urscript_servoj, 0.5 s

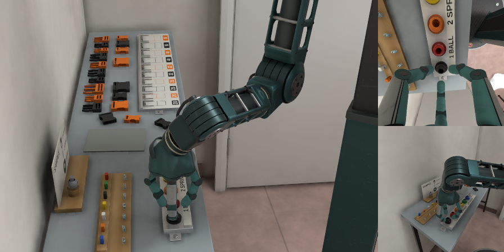R joints -78 4 98 -39 -93 -104, 220 311 54, 0 0 -100, -100 6 0, 36, tips 0 -26 152, 23 13 152, -23 13 152. Torso joints 769. Base. Camera -186 1033 738, 39 -77 -51, -89 -46 0
servoj([-1.3529, 0.0724, 1.7034, -0.6870, -1.6293, -1.8205])
rq_move(193)
set_thumb([0.000, -0.026, 0.152])
set_index([0.023, 0.013, 0.152])
set_middle([-0.023, 0.013, 0.152])
set_torso([0.769])
set_base([0.000, 0.000, 0.0000])

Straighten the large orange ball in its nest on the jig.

servoj([-1.3517, 0.0758, 1.7456, -0.6888, -1.6655, -1.8512])
rq_move(198)
set_thumb([0.000, -0.024, 0.152])
set_index([0.021, 0.012, 0.152])
set_middle([-0.020, 0.012, 0.152])
set_base([0.000, 0.000, 0.0002])
